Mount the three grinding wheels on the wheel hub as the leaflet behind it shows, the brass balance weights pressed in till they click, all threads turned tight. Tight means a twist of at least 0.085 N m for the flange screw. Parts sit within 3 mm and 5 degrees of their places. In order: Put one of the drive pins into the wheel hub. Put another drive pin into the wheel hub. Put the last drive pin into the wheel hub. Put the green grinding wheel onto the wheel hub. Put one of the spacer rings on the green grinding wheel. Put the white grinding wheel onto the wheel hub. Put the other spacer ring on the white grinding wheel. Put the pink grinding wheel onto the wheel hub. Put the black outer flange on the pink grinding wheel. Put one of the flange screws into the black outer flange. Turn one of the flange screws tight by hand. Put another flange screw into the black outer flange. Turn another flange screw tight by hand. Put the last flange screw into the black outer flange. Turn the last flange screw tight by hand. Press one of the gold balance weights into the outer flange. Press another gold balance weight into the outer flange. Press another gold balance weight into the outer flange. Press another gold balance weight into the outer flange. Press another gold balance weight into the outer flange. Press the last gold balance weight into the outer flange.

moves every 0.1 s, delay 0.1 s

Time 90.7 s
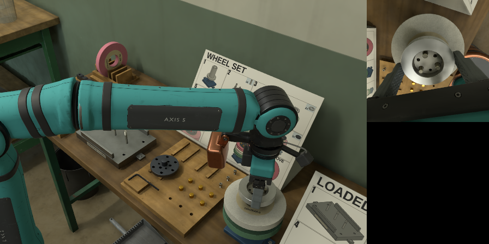C538 R545667393501600499476499403087

R498518500
R499513500
hold
hold
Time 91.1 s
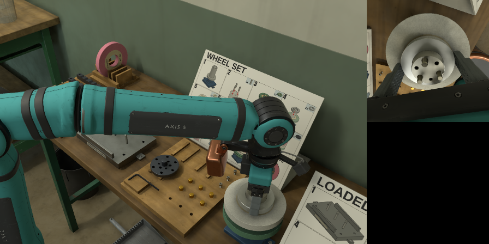C538 R545673393500600499476499403087

hold
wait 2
R499500499500500500515
hold
hold
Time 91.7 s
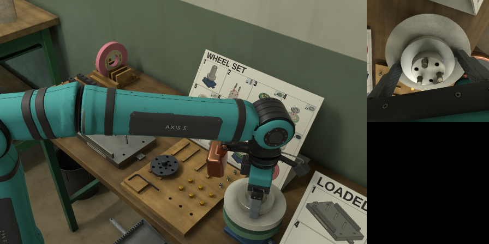C538 R545673393500600499476500403102

hold
R498498500
hold
R498493500
R499483499
R495472505
R489462516500498500500
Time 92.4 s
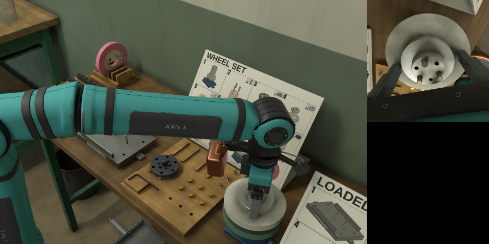C538 R545672393500600499476500403102

R479461532500496500500
R469465547500494500500
R462475558500493500500
R458483564501492500500
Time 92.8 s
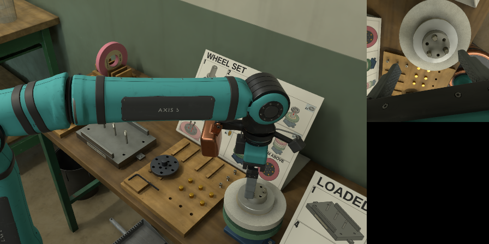C538 R540661401500600499479499402102

R456489567501491500500
R455492568501490500500
R455495568501489500460
R455497568501489500460
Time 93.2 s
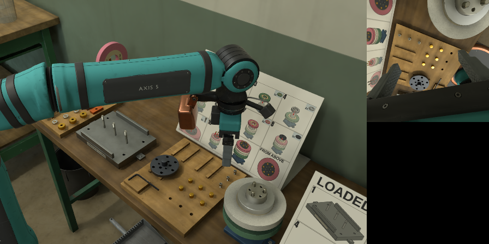C538 R527657422501600499488499401102

R456498568501489500460
R456499569501488501471
R456499569501487501500
R455499569501487501500
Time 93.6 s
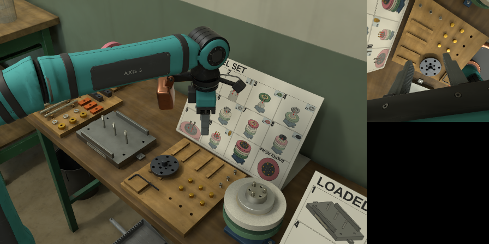C538 R514656443501600499500499400044

R455499569501487500500
R455499569501487500500
R455500569501486500500
R455500569501486501500
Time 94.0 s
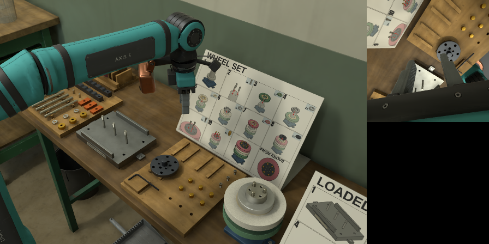C538 R500656465501600499515499401044

R455500569501486501500
R456499569501486501500
R456499569501486501500
R456500570501486501500
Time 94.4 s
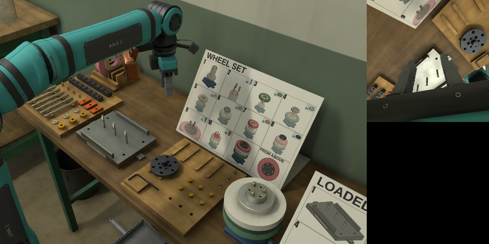C538 R488656484501600500528499404044

R455500570501486500500
R455500569500486500500
R455499569500487500500
R456499569500487501500
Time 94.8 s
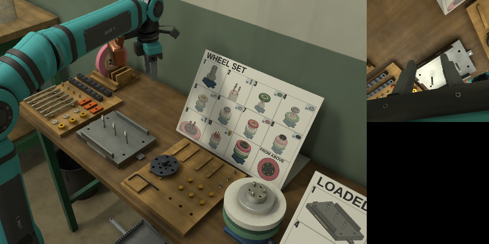C538 R472656509501600500544499410044

R456500569501487501500
R456500569501487501500
R456500569501488501500
R456500569501489501500
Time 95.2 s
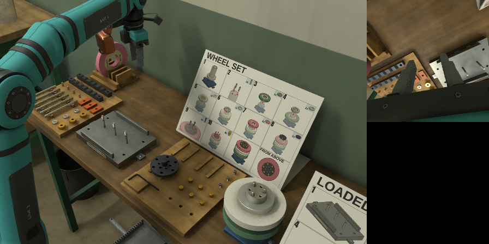C538 R458656531501600499556499417044

R456500569501490500500
R456500569501490500500
R457499569501490500500
R457499568501491501500
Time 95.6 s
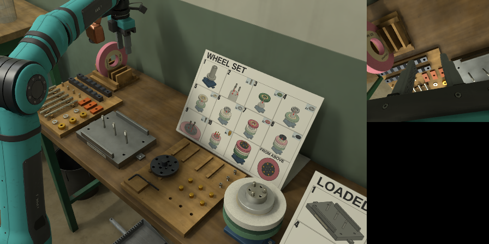C538 R444656553501600500565499424044

R458500566500492501500
R460500562500493501500
R469503549
R481508530501497500500
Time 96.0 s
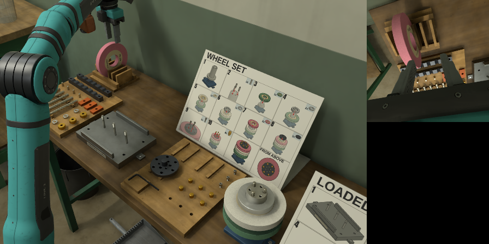C538 R431656575500600499572499431044

R491509513
R498506502
hold
hold
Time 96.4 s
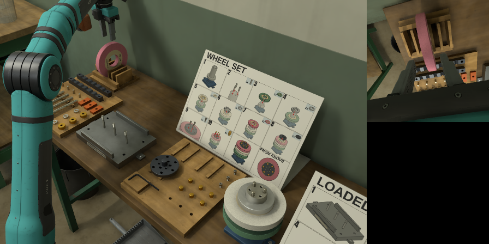C538 R426658583500600500574500433044

hold
R500499499
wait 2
R501499499
R502499498
hold
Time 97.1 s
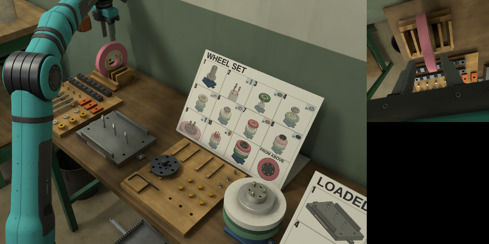C538 R426659583500600500574500433044

hold
hold
hold
R501505499
R501512499
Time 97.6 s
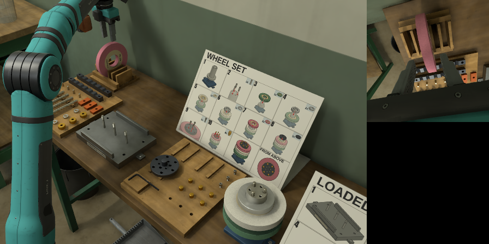C538 R426659583500600500574500433044

R501522499
R500526499
R500525499
R500519499
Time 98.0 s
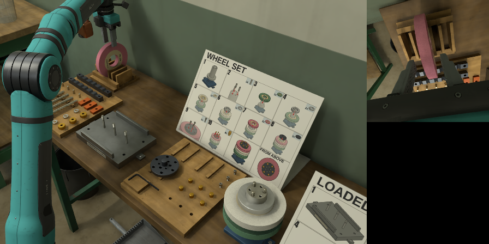C538 R426666583500600500574500433044

R501511499
hold
hold
hold
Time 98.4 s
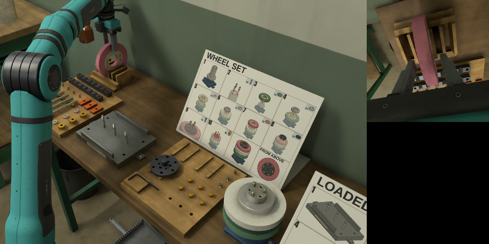C538 R426670583500600500574500433044

hold
R500499498500500500460
R500499498500500500460
R500499499500500500462
hold
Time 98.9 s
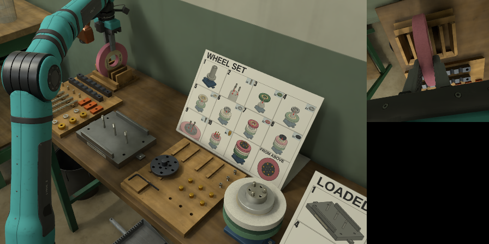C538 R426670583500600500574500433020

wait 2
R501494499
R501487499
R501478498
R500469497
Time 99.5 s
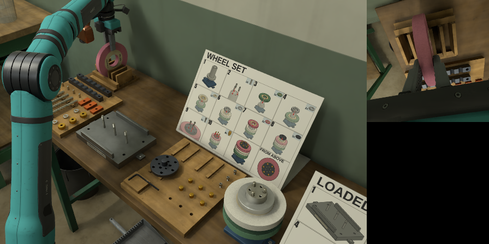C538 R426670583500600500574500433020

R500461497
R500457499
R502454496501504501500
R505452491502512502500
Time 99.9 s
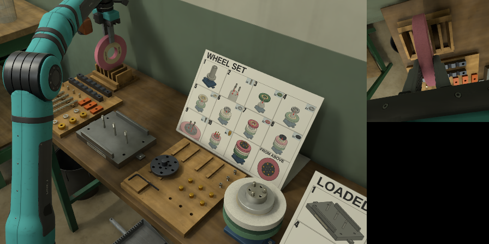C538 R426660583500600500574500433020

R509455484504521503500
R513462479505529503500
R515470475506533503500
R516476470506536504500
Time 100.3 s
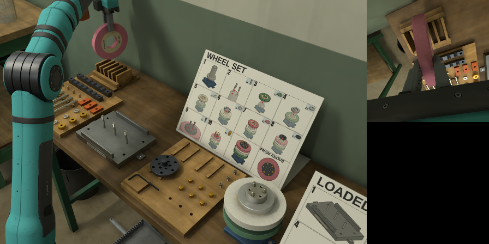C538 R428647579498600503560504420020

R519480466507536503500
R521482461508536503500
R523483456508535501500
R525485452509535501500
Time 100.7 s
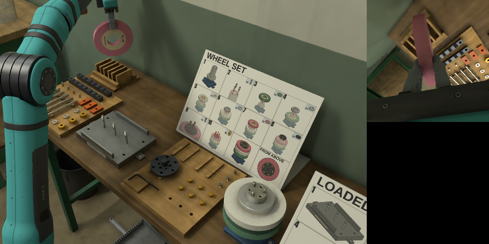C538 R434641570497599511524511404020

R527486448509534500500
R529487443510534499500
R532488438510534498500
R533489435510533498500
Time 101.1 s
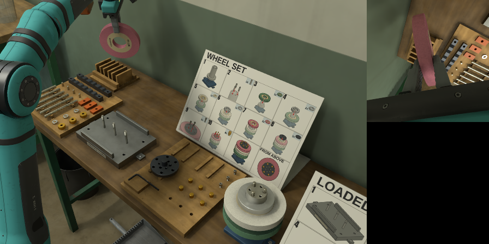C538 R442638555503598521486521403020

R534490433509531497500
R534491432509529496500
R535493432509527495500
R535494431509526494500
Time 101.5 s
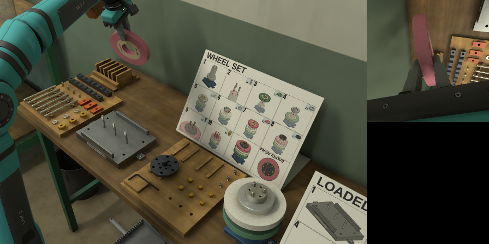C538 R453635534515595528454531417020

R535494431508524493500
R535495431508523492500
R535496432507522492500
R535497432507521491500
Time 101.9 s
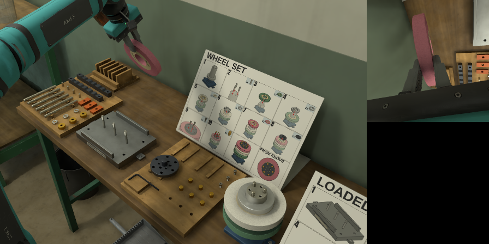C538 R464634513529591530436542436020

R536497431507520491500
R536498431506519490500
R537498431506518489500
R537499432505518488500
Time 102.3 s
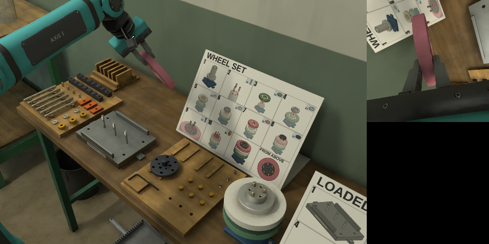C538 R476635491544585528427552455020

R537500432505517488500
R537500432505516487500
R537501431504516487500
R537502431503515486500
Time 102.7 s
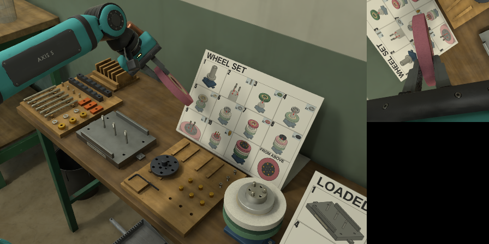C538 R488635470559578523427563473020

R537503432503515486500
R538504432503515485500
R538504432502515484500
R538505433501515483500
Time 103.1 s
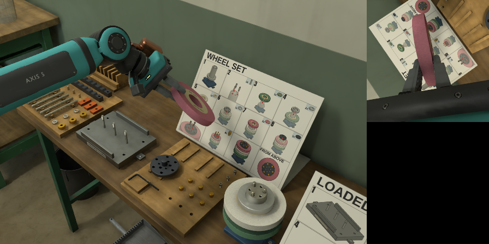C538 R500637449573567514434574488020

R538506434500514483500
R538508436500514482500
R537509438500513482500
R535510440499513481500
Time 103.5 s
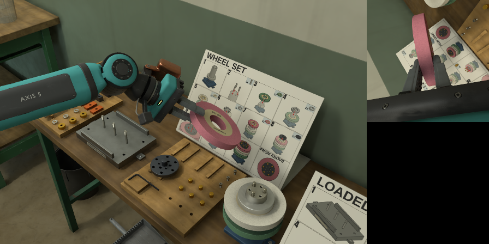C538 R513640428585553502447585499020

R533512443498513480500
R533515445497514478500
R531518450496515477500
R527521459494515476500
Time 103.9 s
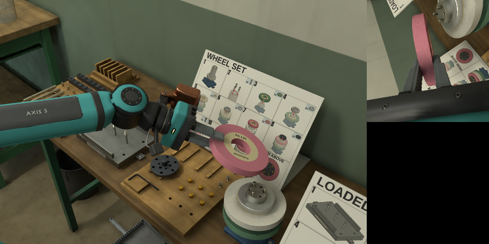C538 R525644409593534488466594505020

R522523469494514477500
R515523482494512479500
R509521491495508483500
R504519497496505489500
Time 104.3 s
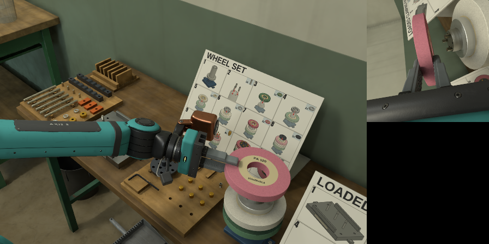C538 R533652398595510471490599503020

R502516499
R500511500
hold
hold
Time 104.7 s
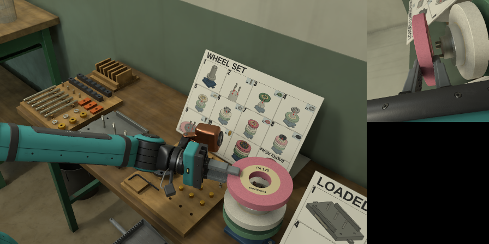C538 R534658397594502467498600501020

hold
hold
R499497499
hold
R498497499
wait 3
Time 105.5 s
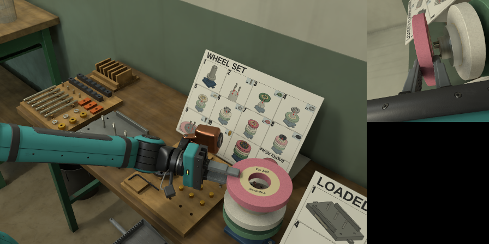C538 R534659397594502467498600500020

hold
R499498499
R498500500
R498502500
R498504500
R499505500
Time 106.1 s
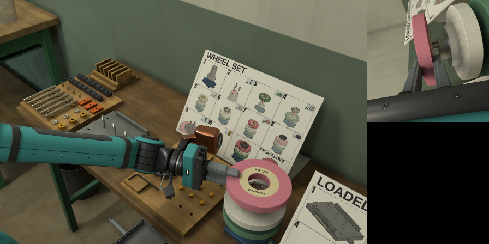C538 R533660397594502467498600500020

R499505499
R499504499499500497500
R499504499
R499504499
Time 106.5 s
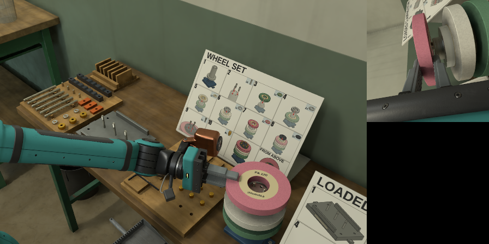C538 R533662397594502467498600500020

R499505500
R499505500
R499505500
R499505499
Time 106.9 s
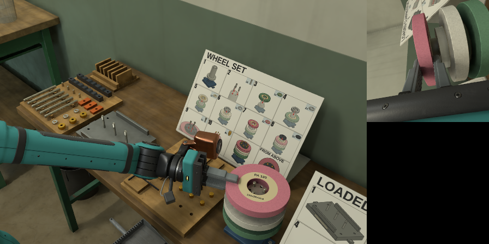C538 R533665397594501467499600500020

R499505499
R499505499
R499504499
R499502500
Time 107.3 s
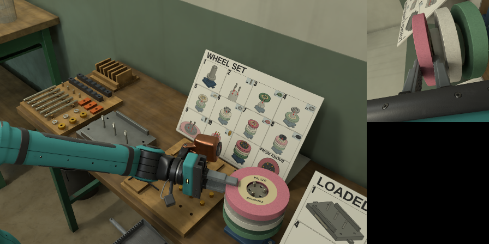C538 R533667397594501467499600500020

hold
hold
hold
R499500499500500500510
R499500499500500500505
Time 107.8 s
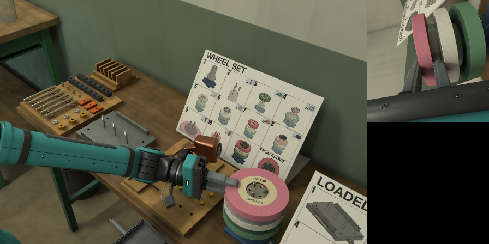C538 R533668397594500467500600500020

hold
hold
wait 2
R497499500
R490499502
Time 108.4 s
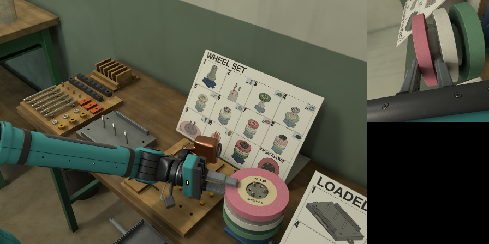C538 R533668397594500467500600500025

R482499505
R474498508
R470496510501500502500
R475486510503500508500
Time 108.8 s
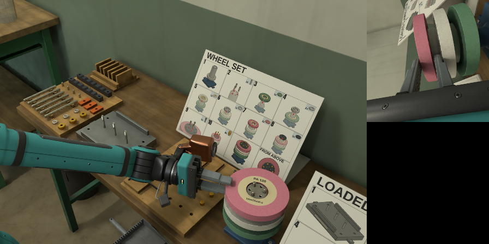C538 R529668398594500467500600500025

R481475510505500515500
R484471515508500523500
R482473521510500528500
R478479528512499532515
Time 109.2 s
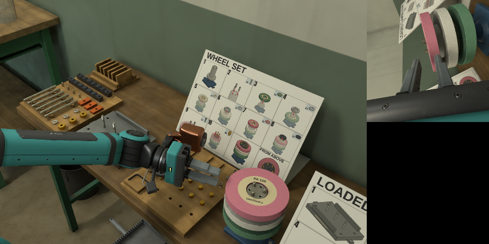C538 R522663402593513467488599504025

R474487533513499535500
R470495537514499538500
R467502540515499541500
R464507542516499543500
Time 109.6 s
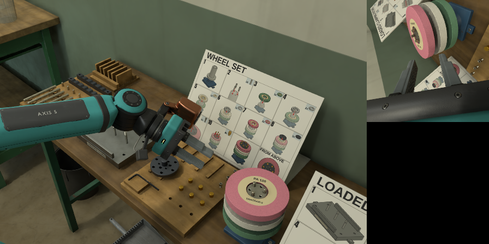C538 R515658411582549471453587516040

R462510543516499544500
R461513545516499544500
R459517545515500544500
R459524546515500543500
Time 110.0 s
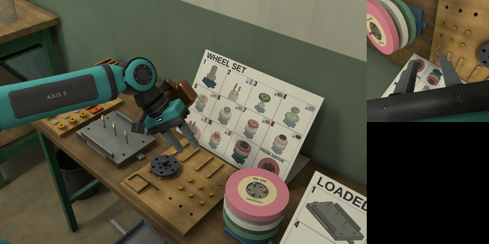C538 R503660425551584483420554527040

R459534545513500540500
R464545540511500533500
R472556530507500522500
R482559519504501512500
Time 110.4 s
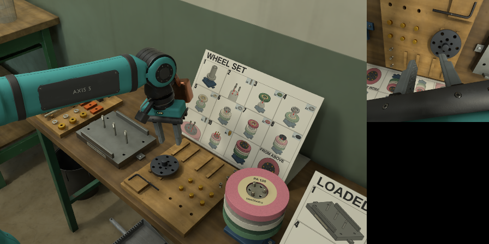C538 R492668438514599495406515531040

R490551509
R495537503
hold
R498508499
